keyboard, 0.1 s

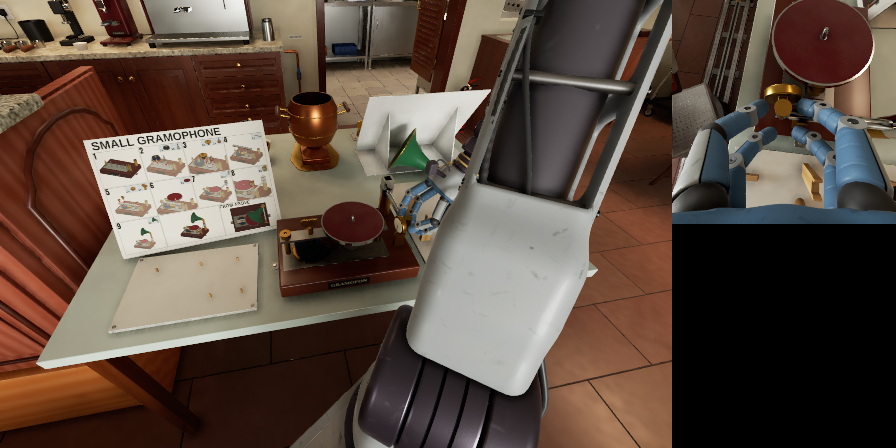R 177 441 489, -58 80 -16, -31 -3 95, 30, tips 19 -24 146, 18 22 146, -18 17 147, -18 -17 146. Base. Head -41 42. Camera 569, 0 67 74, 100 0 0

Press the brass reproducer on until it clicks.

-
